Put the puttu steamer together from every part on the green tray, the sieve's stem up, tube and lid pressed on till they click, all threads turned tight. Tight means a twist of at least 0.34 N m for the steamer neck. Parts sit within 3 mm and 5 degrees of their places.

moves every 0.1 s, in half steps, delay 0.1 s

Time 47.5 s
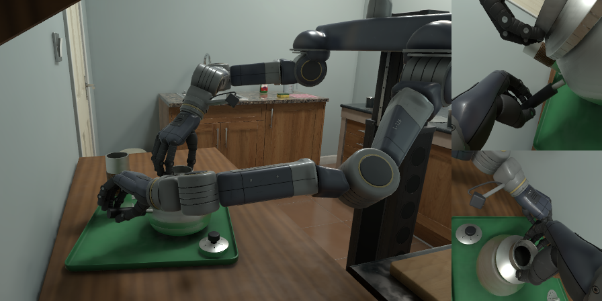C517 R477572439500600499439499421058t512511624i523583625m505585626r487578622l472579610e497524539 L447585413435575514548555432016t514469624i521439625m504437626r488444622l472441610e568557395

hold
hold
Rt513536491i496479497m500486497
Rt511531494i497482498m500488498 Lt503474490i499521491m501507497
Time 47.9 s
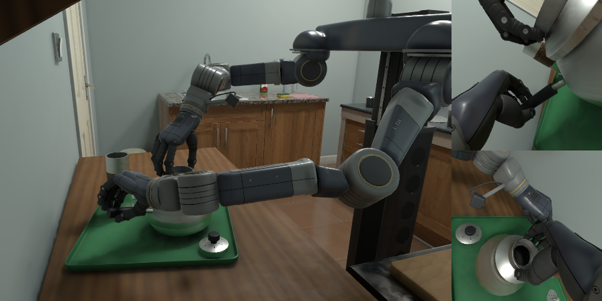C517 R477572439500600499439499421057t514511624i523584625m503584625r487577622l472579610e497524539 L447585414435575514548555432016t514469624i521439625m504437626r488444622l472441610e568557395

R500498503500500500500t505513499i498492499m500495499 Lt501489497i500509497m500503499
R500498503500494500500t499500500i500501500m500501500r500501500l500501500 Lt500501500i500499500m500499500
R499496501500490500500t499498500i500502500m500502500r500502500l500502500 L504498499t500502500i500498500m500498500r500498500l500498500
R500494500500490500500t499497500i500503500m500503500r500504500l500504500 Lt500502500i500497500m500497500r500496500l500496500
